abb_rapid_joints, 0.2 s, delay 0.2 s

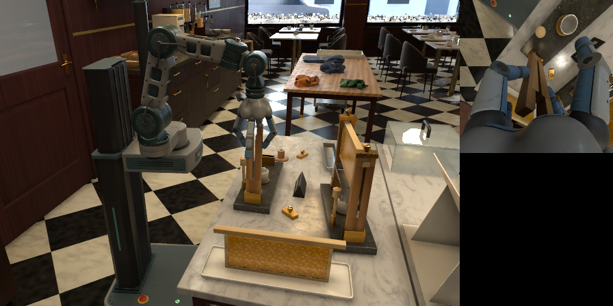R joints 94 -87 8 101 0 71 4, 400 -210 250, 0 0 -100, 98 -18 0, 43, tips 0 -30 156, 98 0 155, 0 33 157, -97 0 156. Torso joints 585. Base. Camera 413 -1323 712, -8 91 -41, 100 8 -1
MoveAbsJ [94.2,-86.8,7.8,101.3,-0.4,70.6,3.5], vmax, fine, tool0;
g_MoveTo 43.3;
Set_thumb [0.0,-29.7,156.5];
Set_index [97.7,0.0,155.2];
Set_middle [0.0,32.6,156.8];
Set_ring [-97.4,0.0,155.9];
Set_torso [585.5];
Set_base [0.0,0.0,0.0];

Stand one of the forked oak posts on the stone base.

MoveAbsJ [94.3,-86.8,8.6,102.2,-0.6,69.0,3.5], vmax, fine, tool0;
g_MoveTo 28.7;
Set_thumb [0.0,-9.2,147.0];
Set_index [98.6,0.0,155.0];
Set_middle [0.0,-2.3,137.9];
Set_ring [-97.1,0.0,156.0];
